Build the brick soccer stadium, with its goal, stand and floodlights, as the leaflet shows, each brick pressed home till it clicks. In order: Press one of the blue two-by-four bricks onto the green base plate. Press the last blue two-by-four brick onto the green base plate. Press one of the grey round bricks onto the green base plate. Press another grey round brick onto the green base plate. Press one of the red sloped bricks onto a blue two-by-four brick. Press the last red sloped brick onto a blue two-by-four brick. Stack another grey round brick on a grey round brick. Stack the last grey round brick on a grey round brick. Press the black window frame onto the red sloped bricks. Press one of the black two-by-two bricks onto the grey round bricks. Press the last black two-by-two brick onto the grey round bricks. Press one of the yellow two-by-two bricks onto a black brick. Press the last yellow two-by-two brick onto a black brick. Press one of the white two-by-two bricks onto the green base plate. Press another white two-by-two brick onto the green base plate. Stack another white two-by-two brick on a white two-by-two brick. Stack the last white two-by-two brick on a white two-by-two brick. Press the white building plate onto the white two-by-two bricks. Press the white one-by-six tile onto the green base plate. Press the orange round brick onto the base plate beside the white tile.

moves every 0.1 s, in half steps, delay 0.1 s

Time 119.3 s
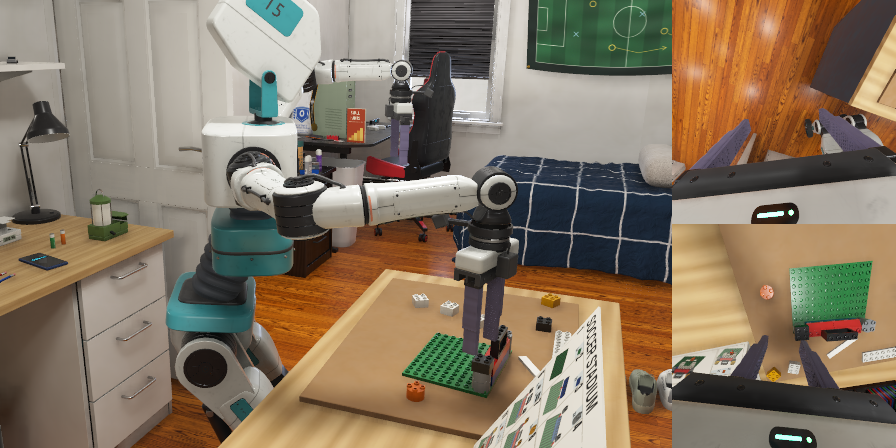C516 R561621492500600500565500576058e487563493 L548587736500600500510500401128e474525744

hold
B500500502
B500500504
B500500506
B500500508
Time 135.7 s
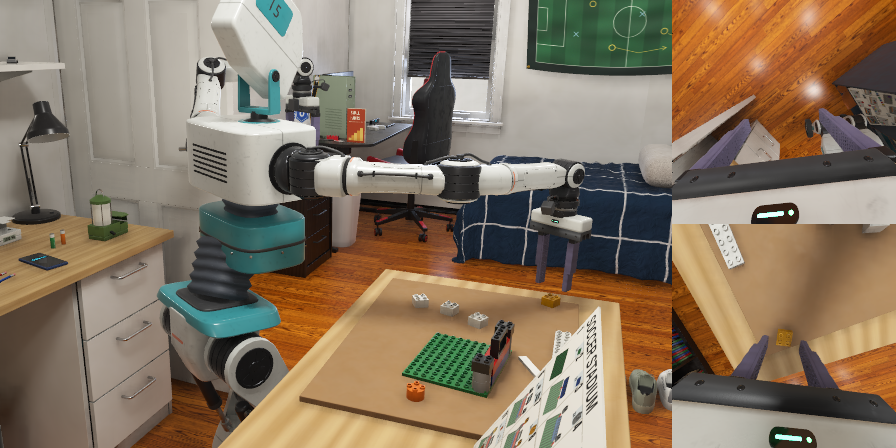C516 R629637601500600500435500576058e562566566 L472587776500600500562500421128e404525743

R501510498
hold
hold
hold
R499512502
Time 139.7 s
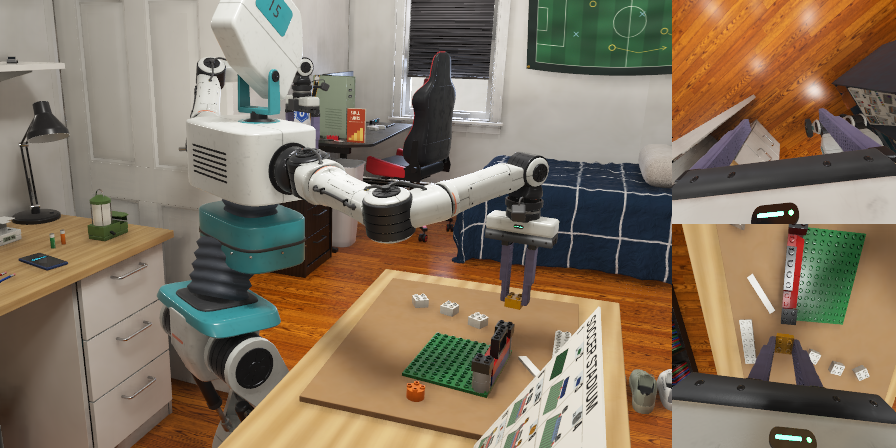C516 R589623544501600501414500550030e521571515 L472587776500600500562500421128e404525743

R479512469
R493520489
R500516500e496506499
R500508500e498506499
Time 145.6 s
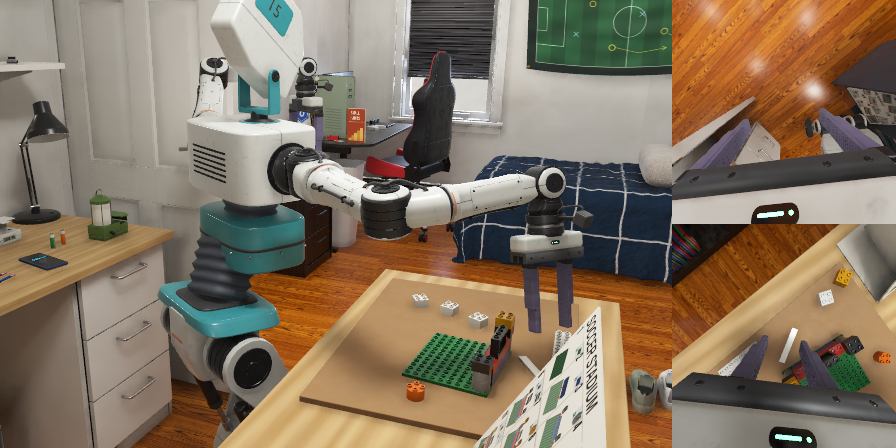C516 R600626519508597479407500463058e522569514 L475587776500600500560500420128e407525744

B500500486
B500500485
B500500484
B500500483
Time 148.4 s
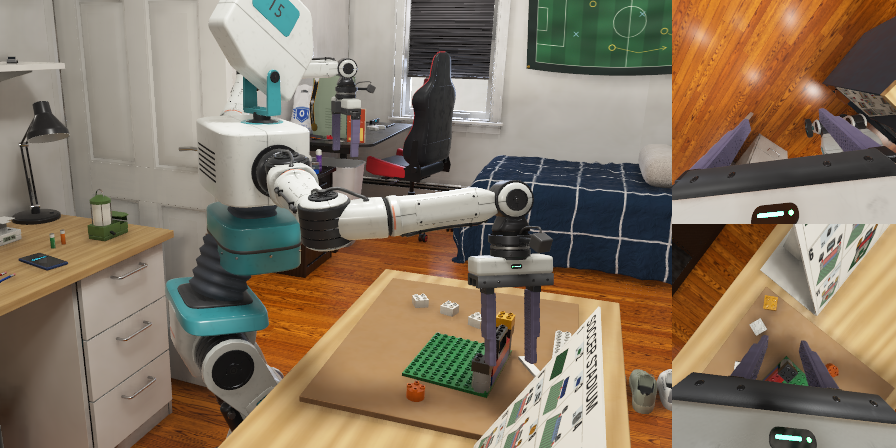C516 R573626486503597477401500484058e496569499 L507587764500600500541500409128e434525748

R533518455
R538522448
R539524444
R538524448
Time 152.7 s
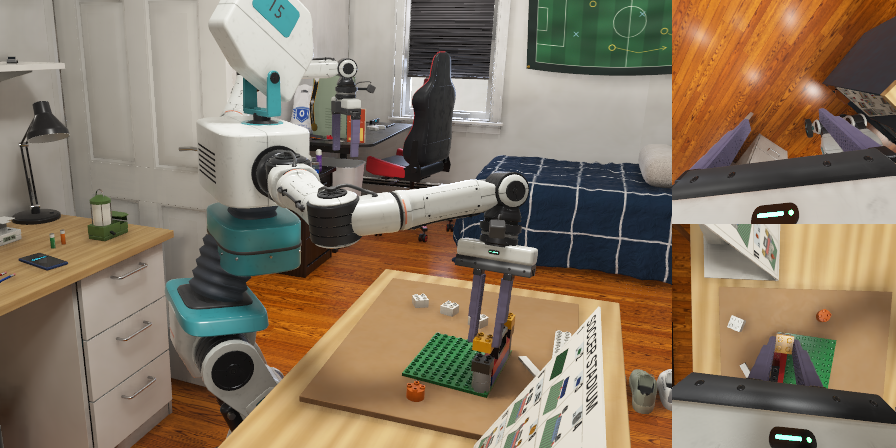C516 R565626502489597480411500546030e500569500 L507587764500600500541500409128e434526748

R500504500
hold
hold
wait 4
R501506498
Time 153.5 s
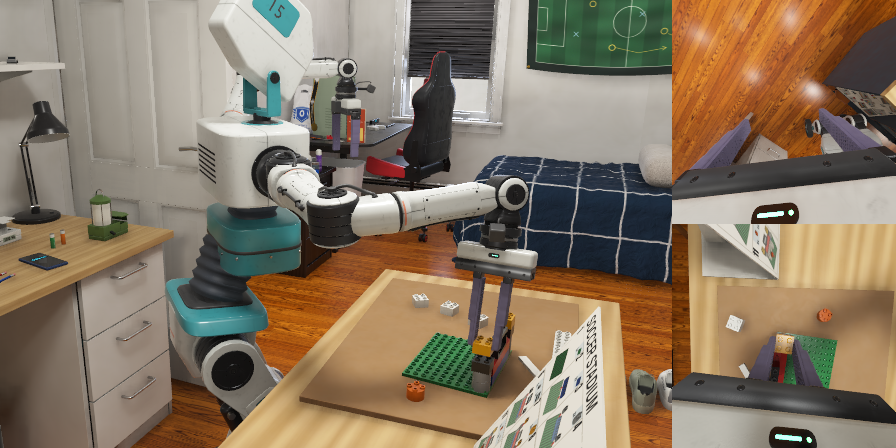C516 R565626502489597480411500546030e500569500 L507587764500600500541500409128e434526748

R503510499500502500500
R501510498
R500508500
R500508500
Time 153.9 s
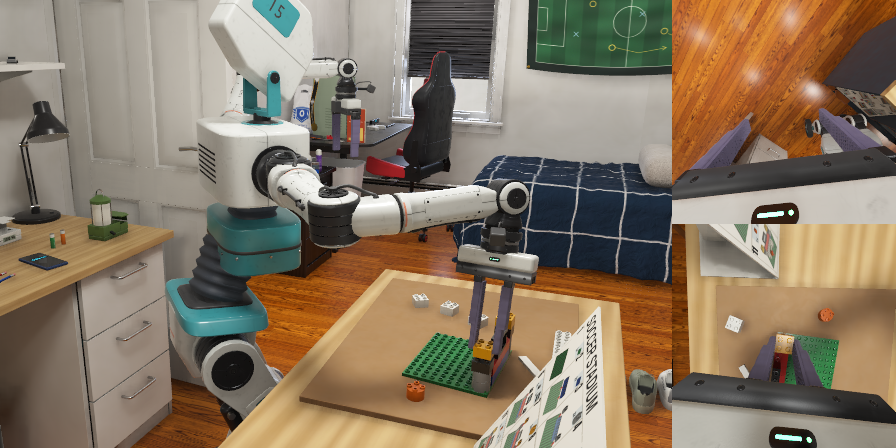C516 R566628502489597480412500547030e500569500 L507587764500600500541500409128e434526748

R500506500
R500508500
R500508500
R500510500
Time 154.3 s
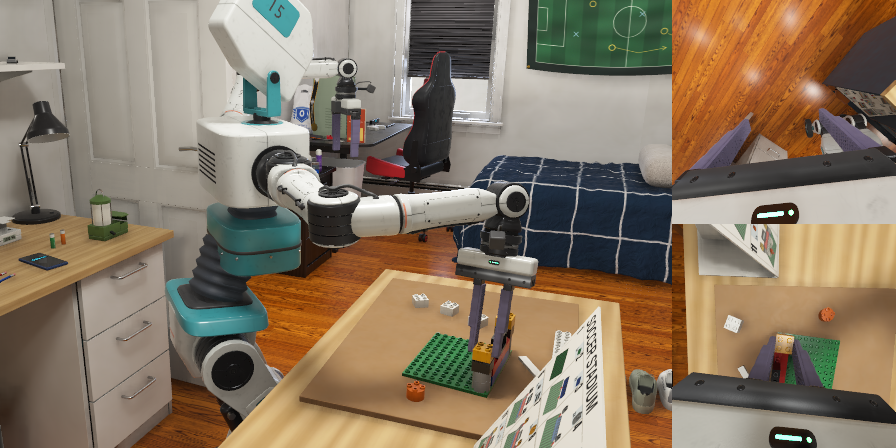C516 R566629502489597480412500547030e500569500 L507587764500600500541500409128e434526748

R500514500
R500516500
R500516500
R500520500
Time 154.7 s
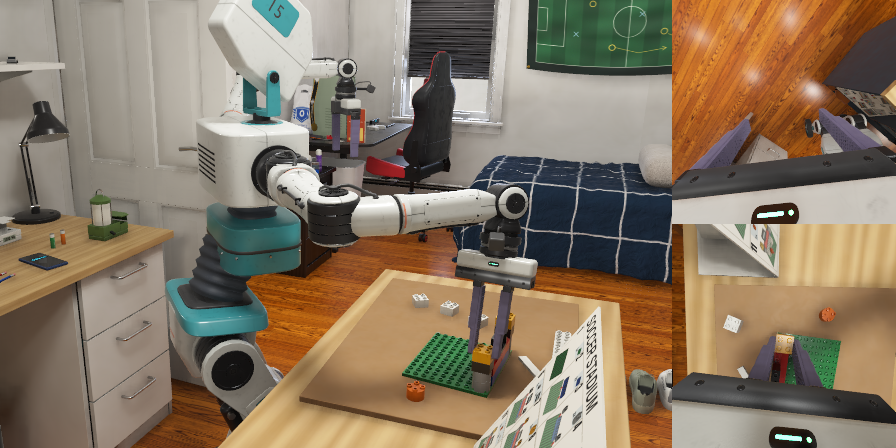C516 R566630502489597480412500547030e500569500 L507587764500600500541500409128e434526748

R500522500
hold
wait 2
R500512500
R500502500503500499512
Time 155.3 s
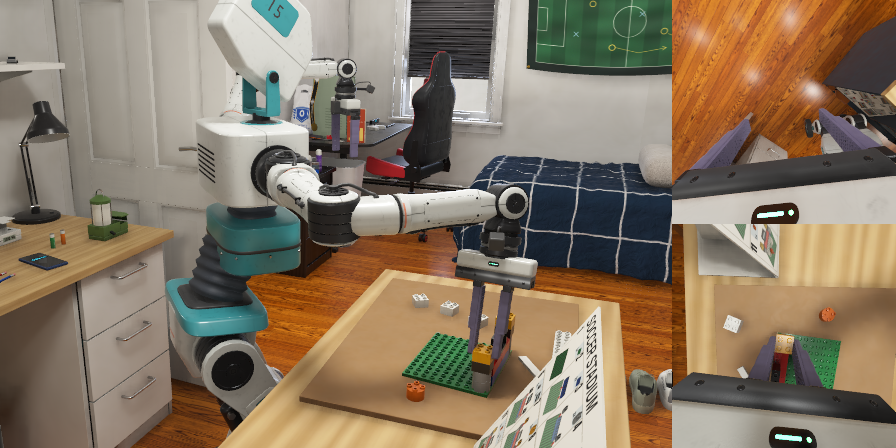C516 R566630502489597479412500547030e500568500 L507588765500600500541500409128e434526748

R500500500
hold
R500498500500500500500
hold
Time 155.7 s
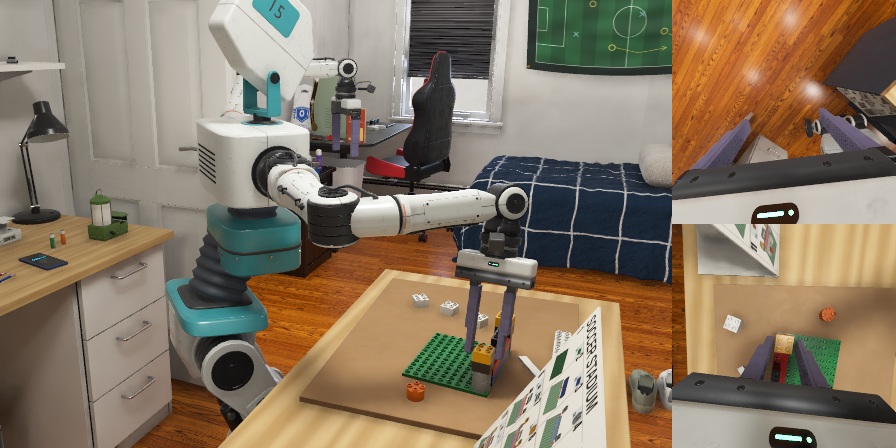C516 R566630502489597480412500547042e499569500 L507587764500600500541500409128e434526748

R500500500
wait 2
R500480500
R503460497500502500510
R523460483503508497500
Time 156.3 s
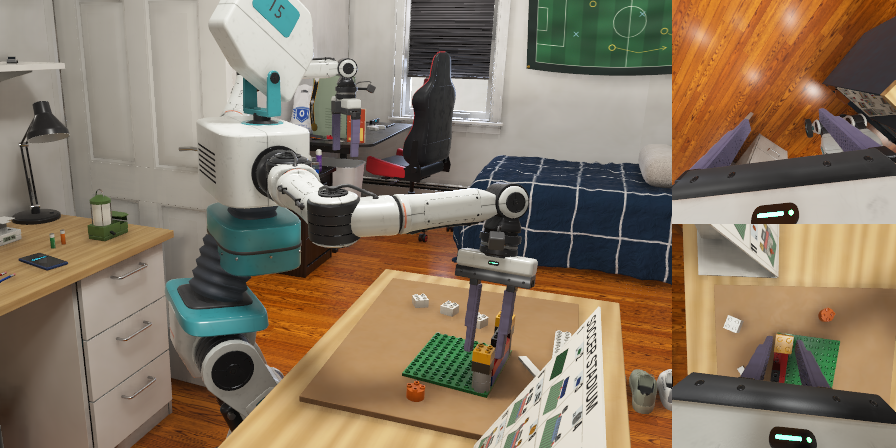C516 R565629502489597480412500547042e500568500 L507587764500600500541500409128e434526748

R545474465508514495516
R565494451513518492500
R574512444517520487500
R571522445518520485500
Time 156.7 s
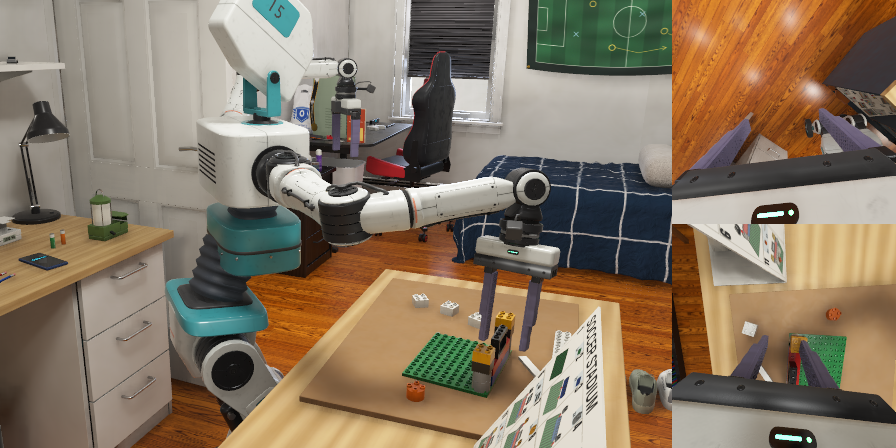C516 R574623495491599487416499555058e506568502 L507587764500600500541500409128e434526748

R563528450514518486500
R548534462508516490500
R533540474503512492500e531498520
R519550488499506496500e516500510
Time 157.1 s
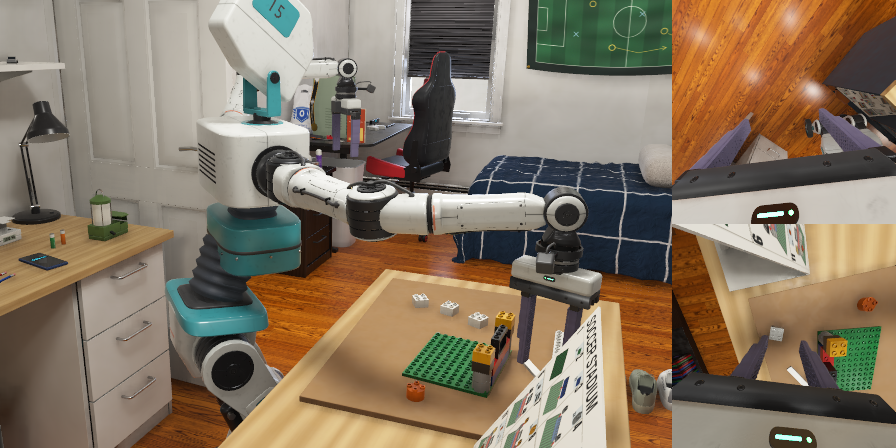C516 R587628485498600500425499566058e517568508 L507587764500600500541500409128e434526748

R506554494e504504499
R501538498
R500516500
R500504500
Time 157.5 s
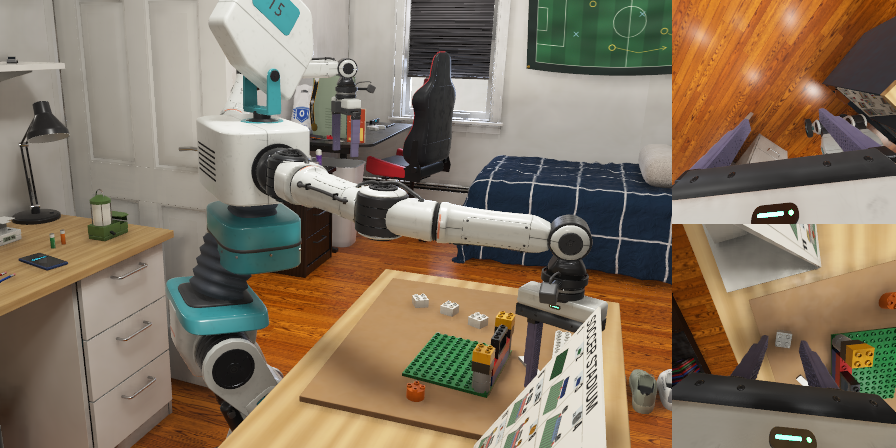C516 R589638483499600500427500568058e519568509 L507587764500600500541500409128e434525748

hold
hold
hold
R502512501
R502524501502498501490
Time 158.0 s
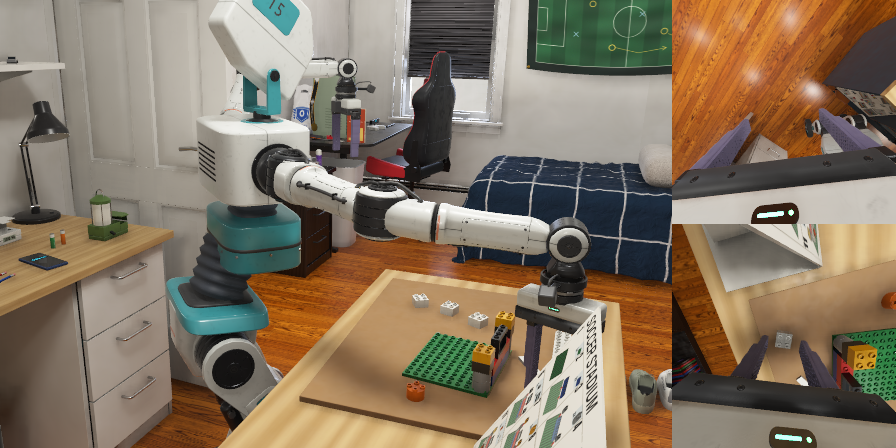C516 R589639483500600500427500568058e519568509 L507587764500600500541500409128e434525748

R502528501
R498526499500500500500
R500520500
R500514500
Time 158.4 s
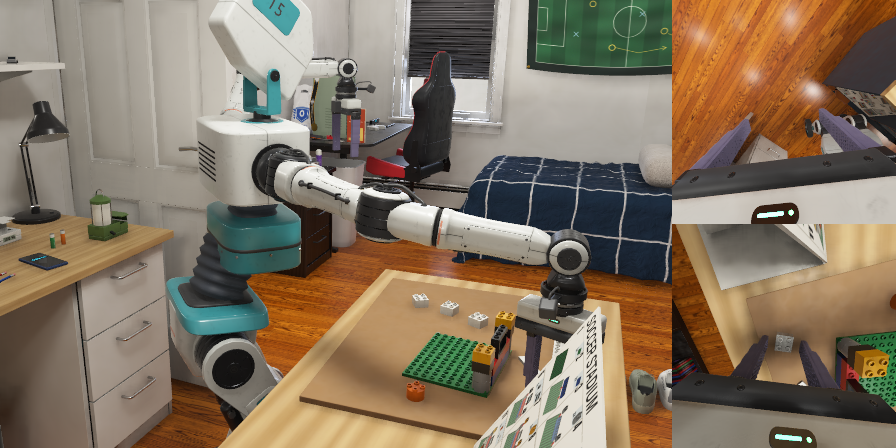C516 R590644483500600500426500567052e520569510 L507587764500600500541500409128e434525748

hold
hold
R500500500500500500460
R500500500500500500460
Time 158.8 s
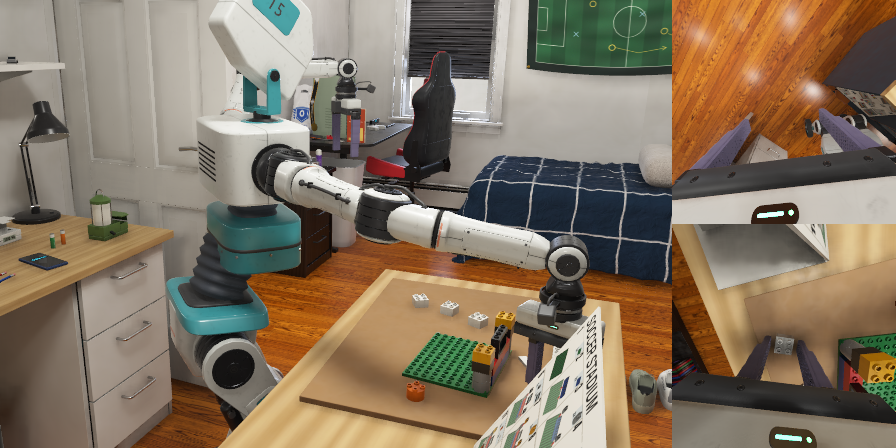C516 R590646483500600500426500568048e520570510 L507587764500600500541500409128e434525748

R500500500500500500469
hold
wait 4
R500488500
R500474500
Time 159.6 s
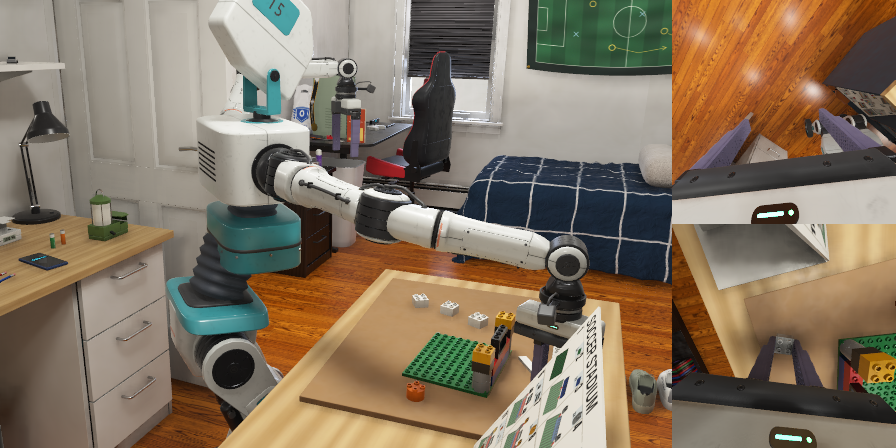C516 R590646483500600500426500568030e520570510 L507587764500600500541500409128e434525748

R497450503500496500500
R491428507500492500500
R478414520500490500500
R464416534500490500500
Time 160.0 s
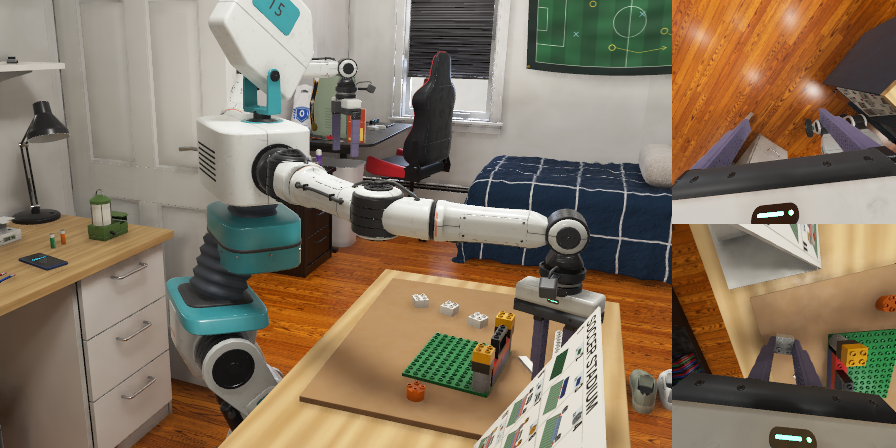C516 R588633485501600500424500565030e518568508 L507587764500600500541500409128e434525748

R446436550499488502500
R432460565501488503500
R425478573503488503500
R420488575503490503500e430504475
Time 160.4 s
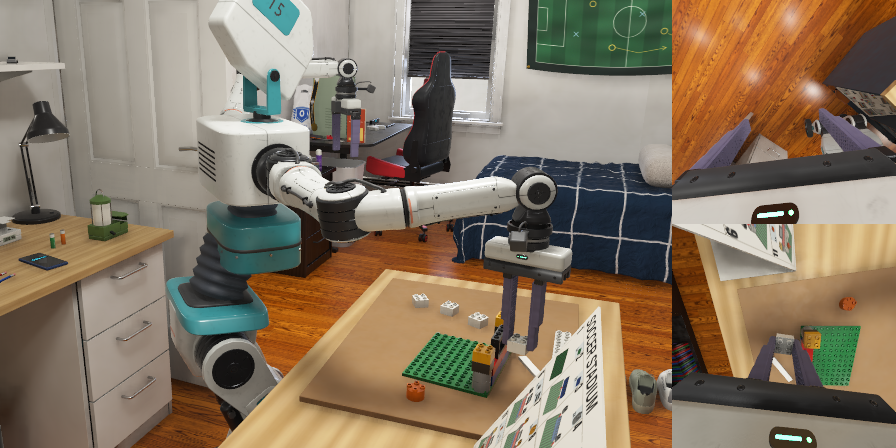C516 R576621496501600499418502558030e504566501 L507587764500600500541500409128e434525748

R420498575503490503500e433508480
R425510573504488501500e439506486
R438534560504490501500e450504491
R454554545503492503500e463504495 Le499502502
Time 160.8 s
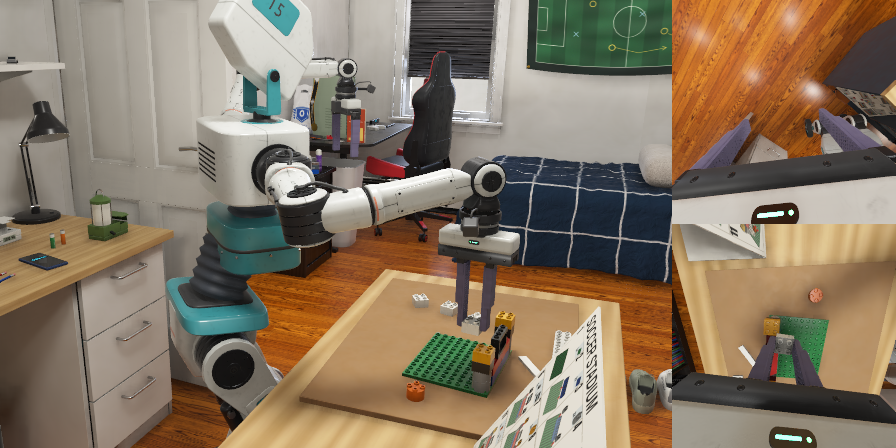C516 R560621511501600499414502551030e489568497 L507587764500600500541500409128e434525748

R473560527503492503500e477502498
R489558513502492501500e488498498
R496560505e494500500 Le499502502
R500556500e497502501
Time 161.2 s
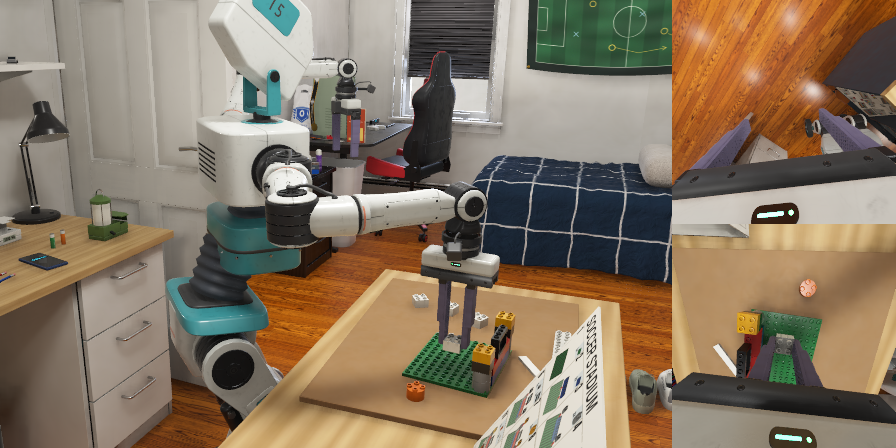C516 R555634516500600500411500546030e483568497 L507587764500600500541500409128e434525749

R500536500
R500516500
hold
hold
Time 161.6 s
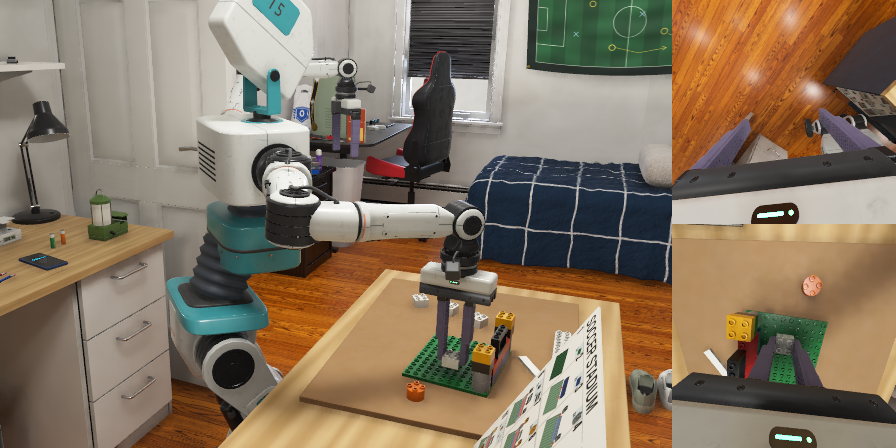C516 R555641516500600500411500546030e483568497 L507587764500600500541500409128e434525749

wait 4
R500506500
R500512500
R500512500
R500508500
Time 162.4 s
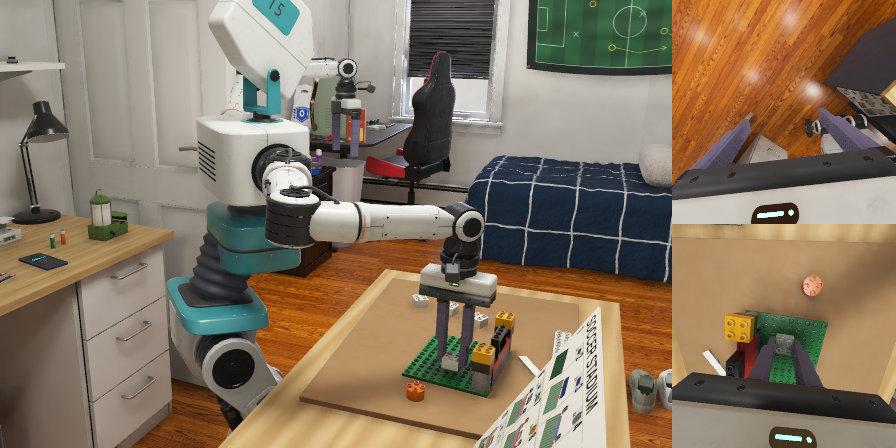C516 R555642516500600500411500546030e483568497 L507587764500600500541500409128e434525749

R500506500
R500506500
R500508500
R500508500
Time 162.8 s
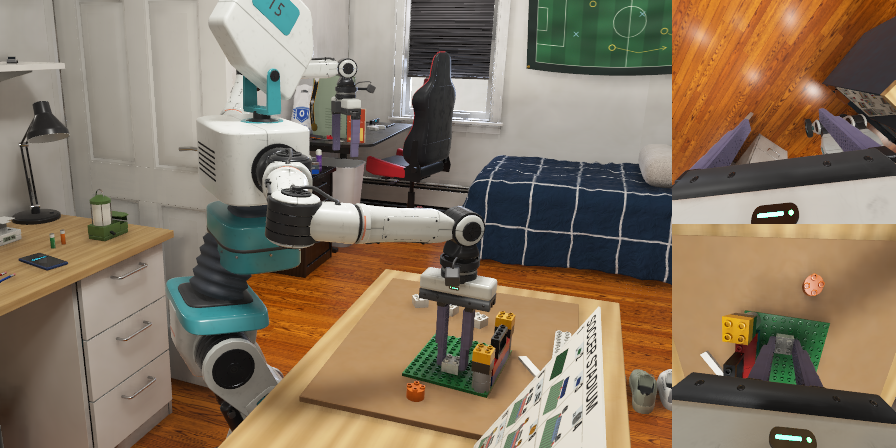C516 R555644516500600500411500546030e483568497 L507587764500600500541500409128e434525749

R500510500
R500514500
R500518500
R500518500
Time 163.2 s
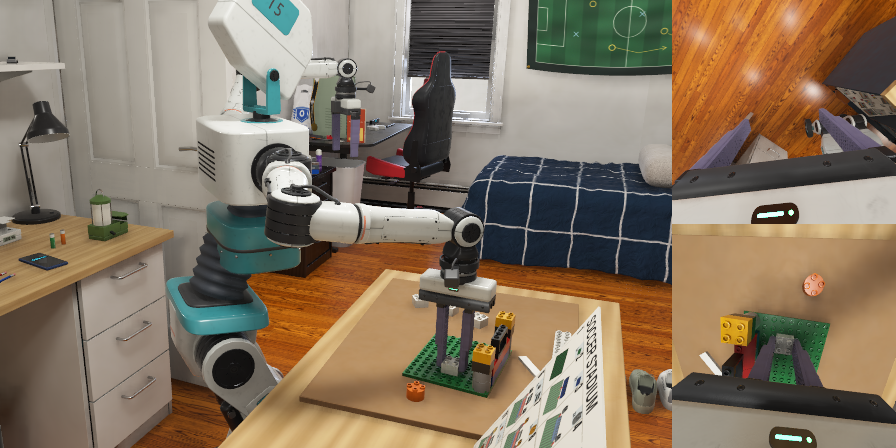C516 R555644516500600500411500546030e483568497 L507587765500600500541500409128e434525749

R500520500
R500522500
R500524500
hold
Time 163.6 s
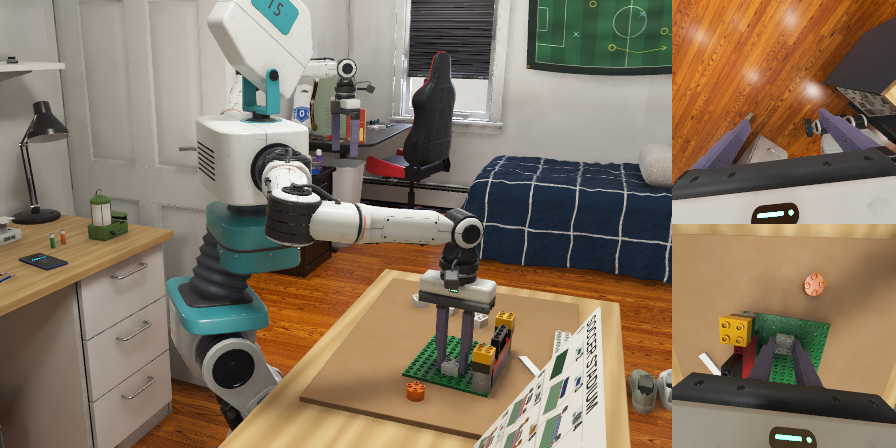C516 R555645516500600500411500546030e483567497 L507588765500600500541500409128e434525749

hold
R500512500
R500502500500500500512
R500500500
R500498500
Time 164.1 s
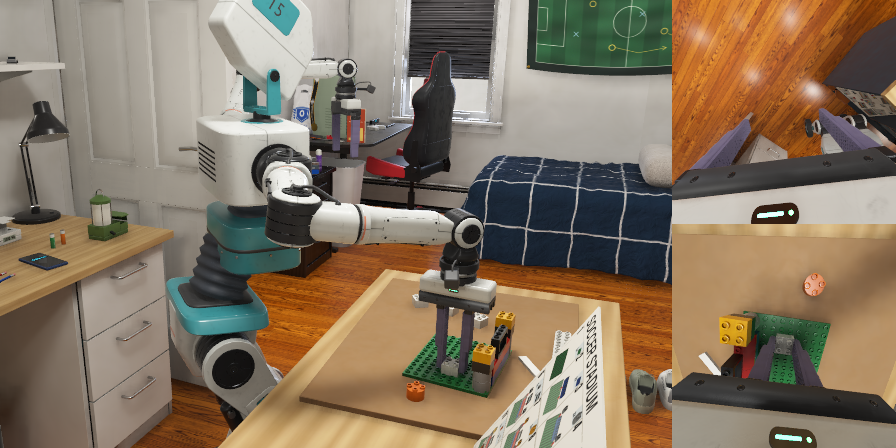C516 R555645516500600500411500546030e483568497 L507588764500600500541500409128e434526749

hold
hold
hold
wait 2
R500486500
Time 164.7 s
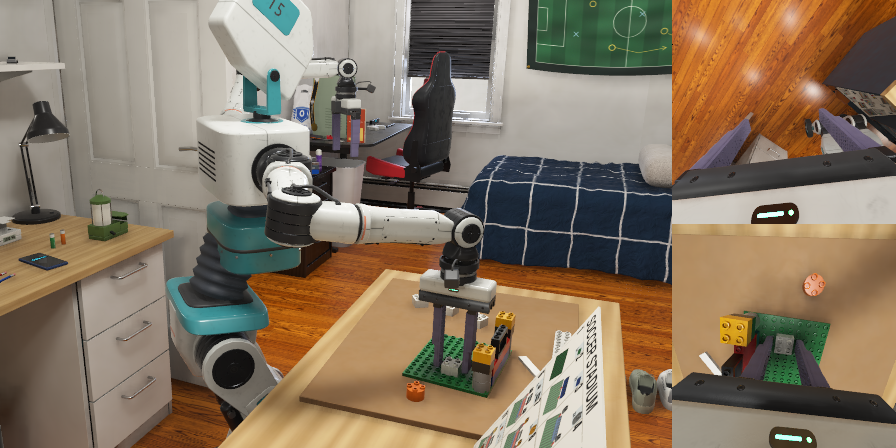C516 R555644516500600500411500546042e483567497 L507587764500600500541500409128e434525749

R501470504500502500505
R505462527
R509462557500504500511e526506505
R514472584499508502500e545506506
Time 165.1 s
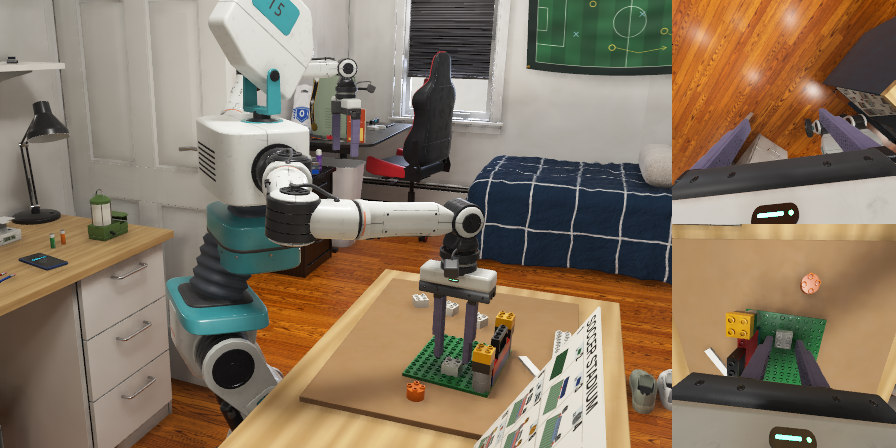C516 R555639519500600500412500547042e483567497 L507587764500600500541500409128e434525749

R516484602499508502516e562504512
R516494610500508500500
R517496611502508501500
R517496611502508501500
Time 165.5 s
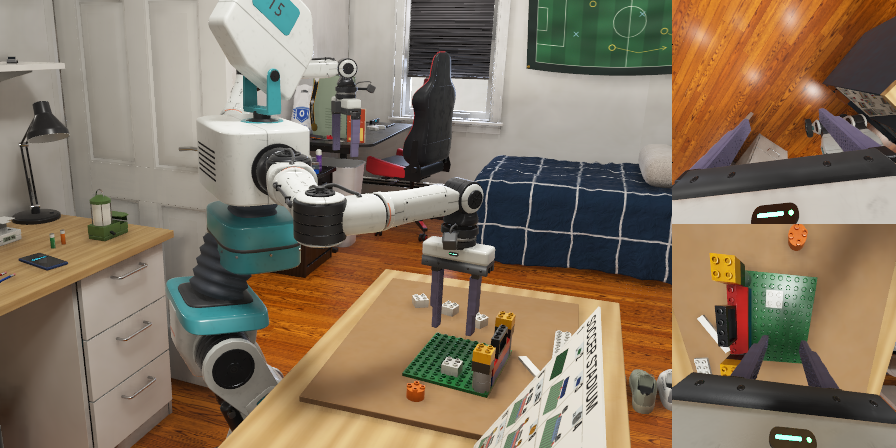C516 R559635539500600499415500552058e496568499 L507587764500600500541500409128e434525749

R517498611502508501500
R517498611500508500500
R516496608501508498500
R515498599503506499500
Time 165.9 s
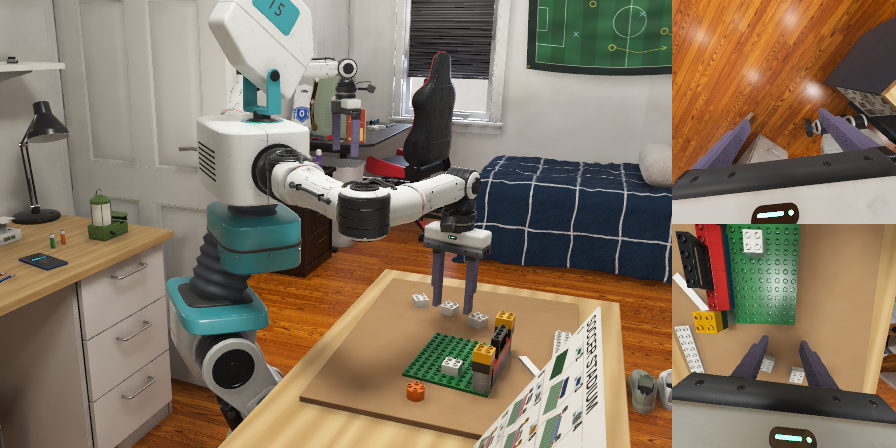C516 R563634563500600499418500557058e514567507 L507587764500600500541500409128e434525749

R513502588502506501500
R510508572502506501500
R509514557
R506520532501502498500
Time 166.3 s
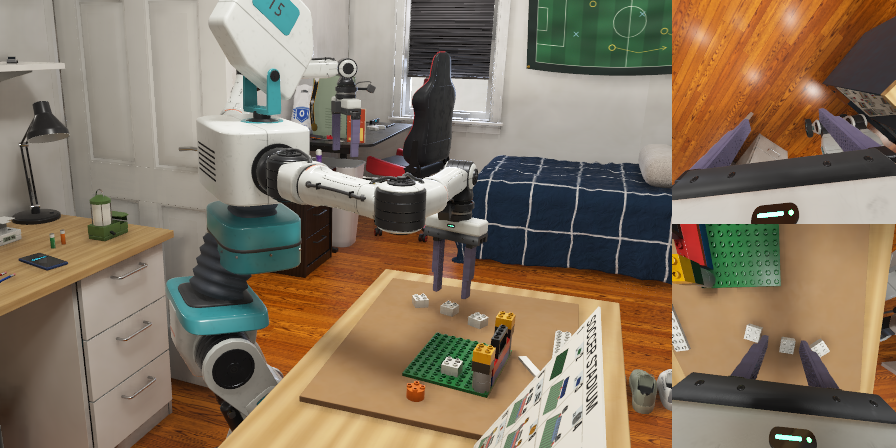C516 R565634583499600500421500561058e529568517 L507587764500600500541500409128e434525749

R501522509e507498505
R500516500
R501508498
hold
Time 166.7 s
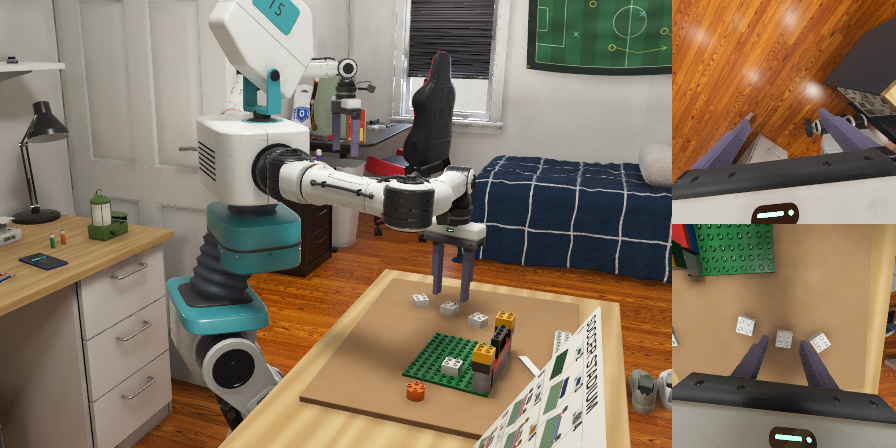C516 R566638587500600500421500562058e532568520 L507587764500600500541500409128e434525749

hold
hold
R499512502
R499524502500500500490
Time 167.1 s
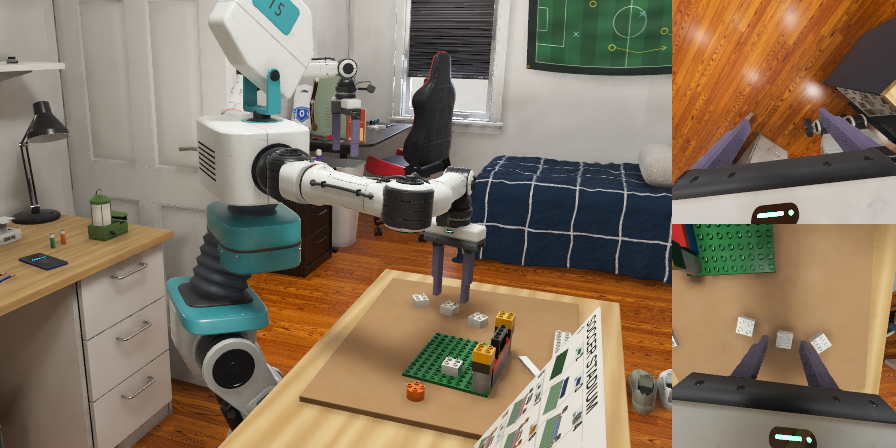C516 R566639587500600500421500562058e532568520 L507587764500600500541500409128e434525749

R500528500
R501526498
R502520501
R500514500
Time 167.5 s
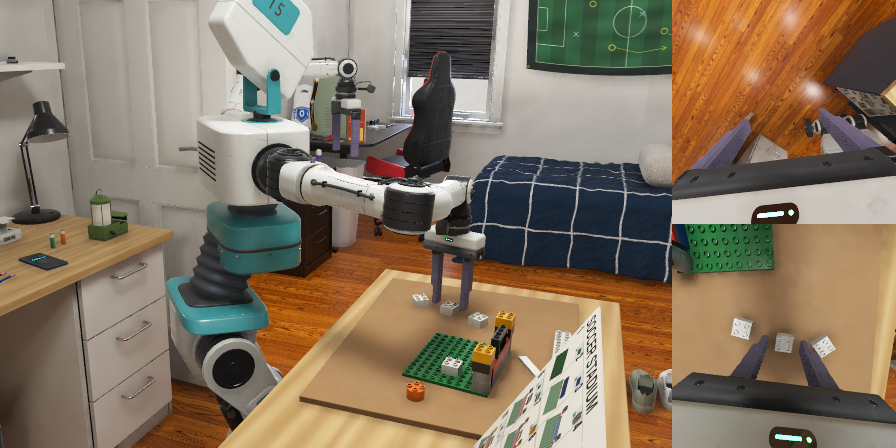C516 R566644587500600500421500562057e532569520 L507587764500600500541500409128e434525749

R500508500
R500502500
hold
R500500500500500500460
R500500500500500500460
R500500500500500500460
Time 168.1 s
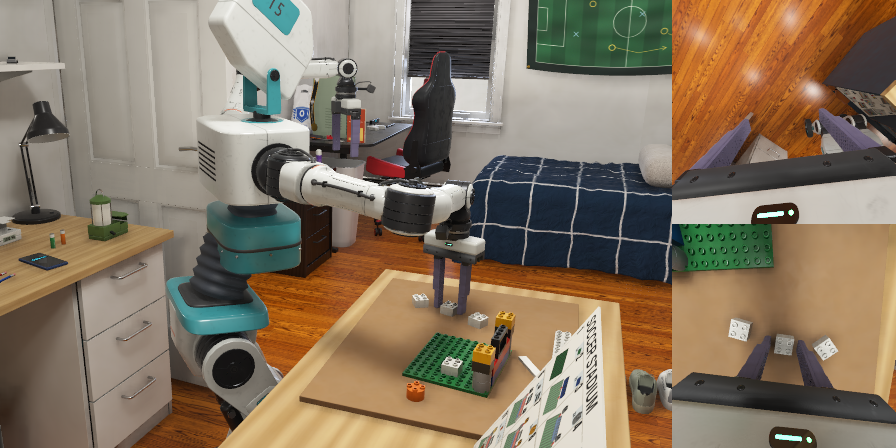C516 R566646587500600500421500562048e532570520 L507587764500600500541500409128e434525749

hold
R500500500500500500466
hold
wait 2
R500488500
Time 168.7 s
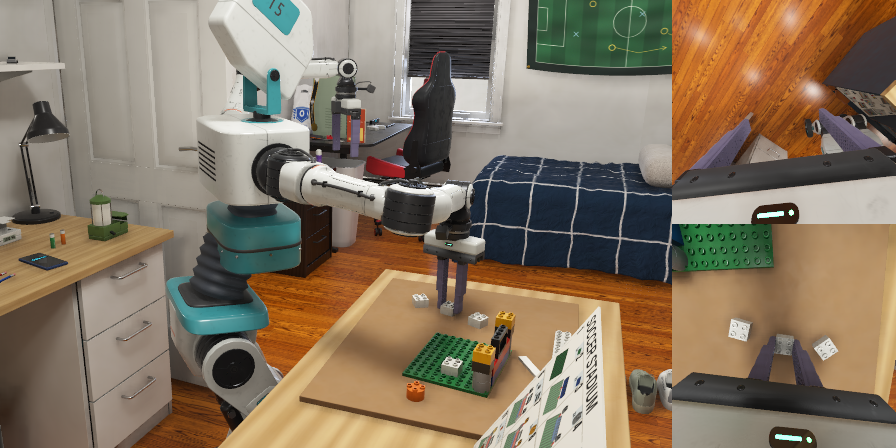C516 R566646587500600500421500562030e532570520 L507587764500600500541500409128e434525749

R499474496
R500464470500496500500
R500460441500492500500
R500470411501490503500
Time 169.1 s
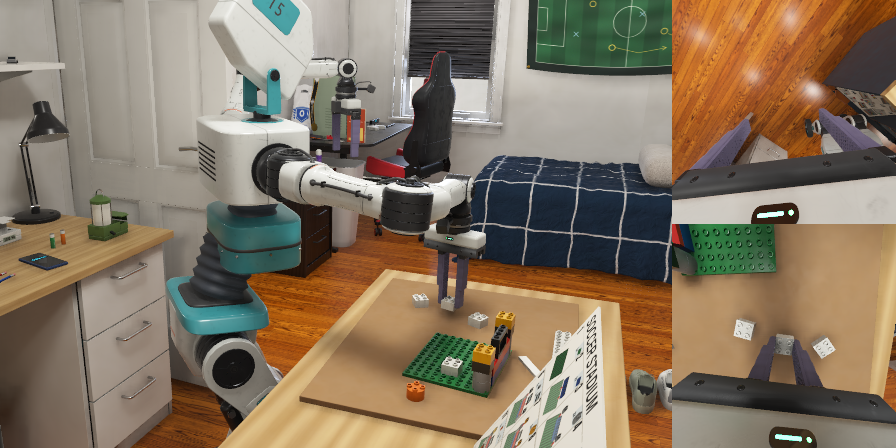C516 R566641584500600500421500561030e530569518 L507587764500600500541500409128e434525749

R500482394499488502500
R499492385500488500500
R499494385498488499500
R500494394498490499500
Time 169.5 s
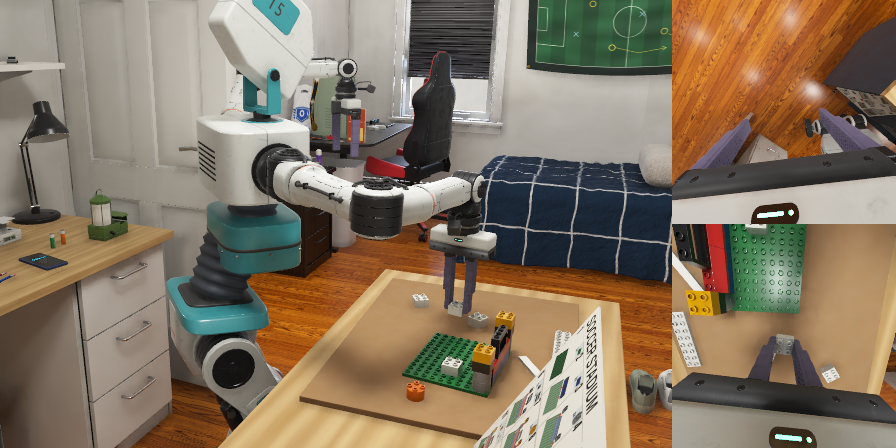C516 R566637562500600501416500554030e515567507 L507587764500600500541500409128e434525749

R500498406497490501500
R500506423499492502500e462502482
R500514441500494500500e471504487
R501518467e486502493
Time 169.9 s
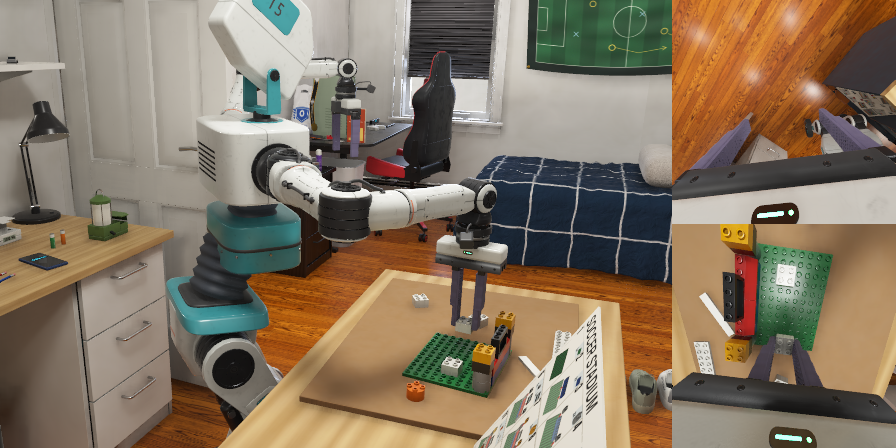C516 R566637542499600501412499547030e503567501 L507587764500600500541500409128e434526749

R500520489e497500497
R500516500e503500499
R499510502e502500501
Re502500501
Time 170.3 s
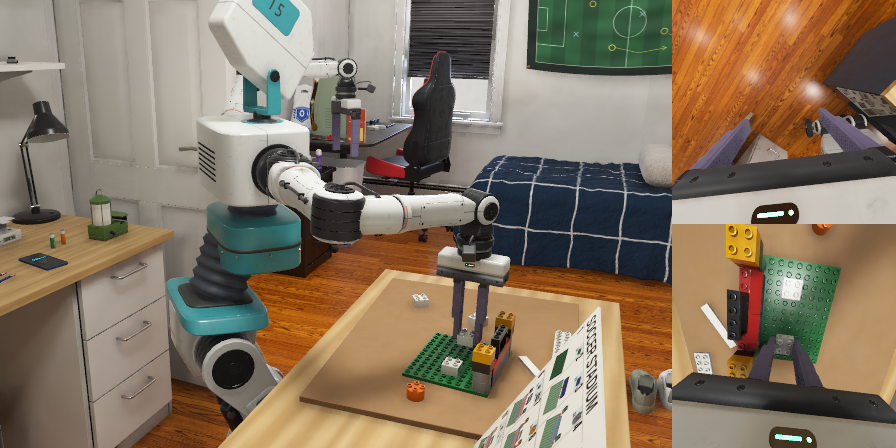C516 R566640537500600500411500546030e501567500 L507587764500600500541500409128e434526749

hold
hold
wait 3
R501506498
R501512498
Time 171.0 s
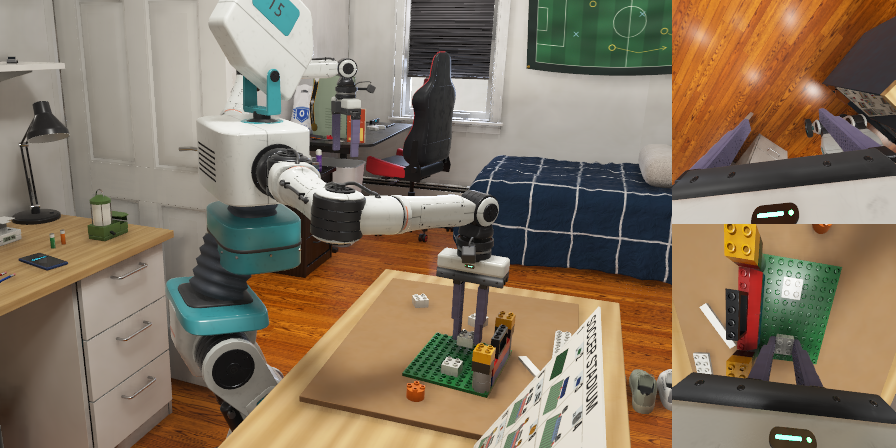C516 R566641538500600500411500546030e501567500 L507587764500600500541500409128e434526749

R500512500
R500508500
R500506500
R500506500
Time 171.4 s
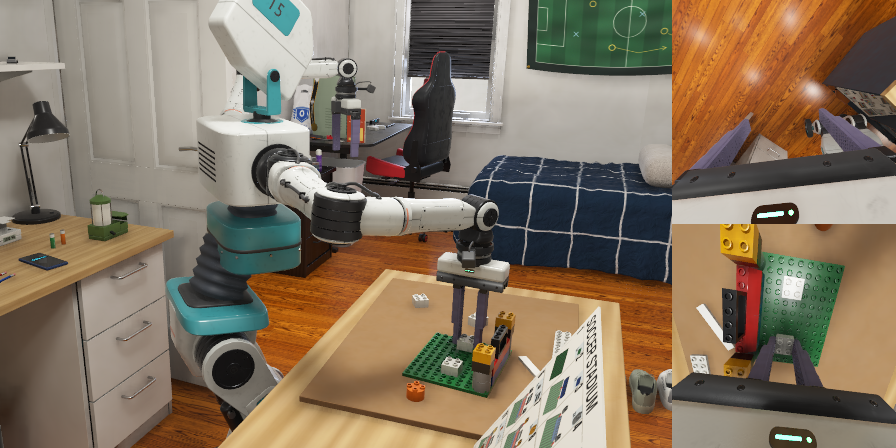C516 R566643537500600500411500546030e501567501 L507587764500600500541500409128e434526749

R500508500
R500508500
R500510500
R500514500
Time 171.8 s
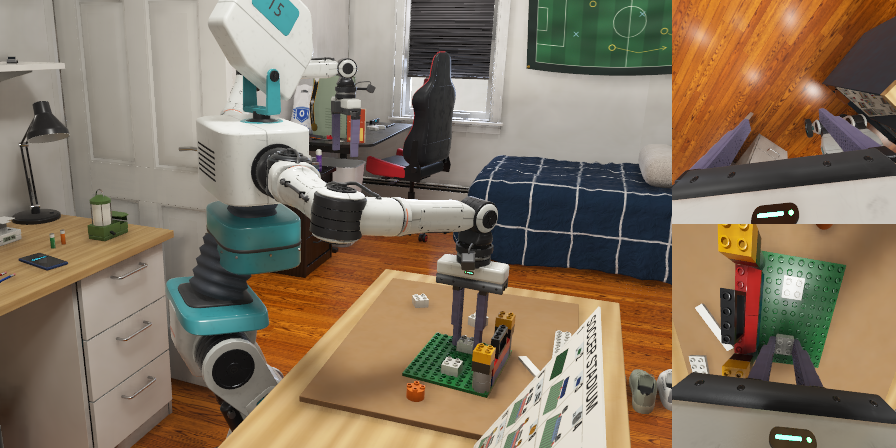C516 R566644537500600500411500546030e501567501 L507587764500600500541500409128e434525749

R500518500
R500518500
R500520500
R500522500
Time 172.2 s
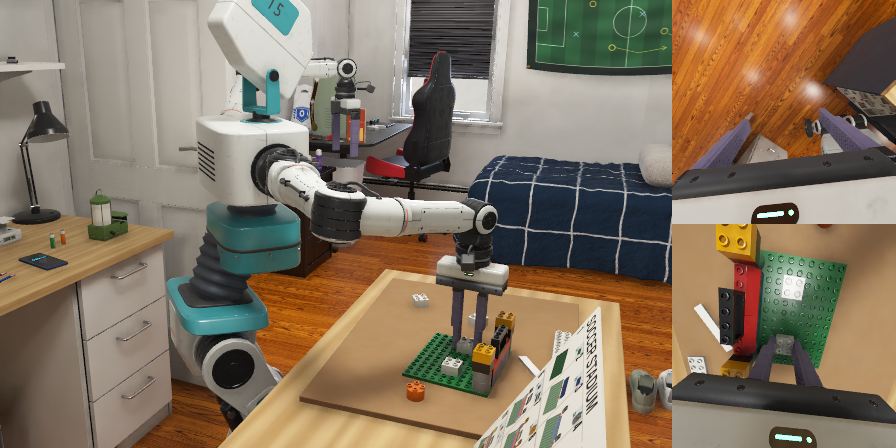C516 R566645537500600500411500546030e501567501 L507587765500600500541500409128e434525749

R500524500
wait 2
R500512500
R500502500500500500512
R500500500
